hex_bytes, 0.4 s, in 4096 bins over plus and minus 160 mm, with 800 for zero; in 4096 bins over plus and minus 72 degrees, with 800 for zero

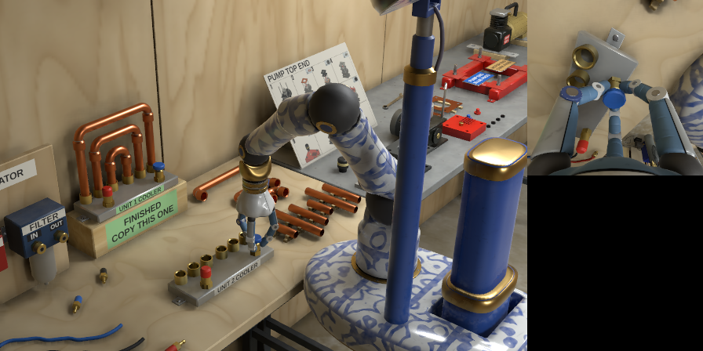R -22 995 1545, 0 100 1, 72 1 -69, 17, tips 0 -17 147, 13 8 146, -15 8 146. Base. Camera 1053, 0 47 88, 100 0 0

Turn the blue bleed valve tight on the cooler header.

8028028037F680282BDE88007148768F487888B7078C589D800800800
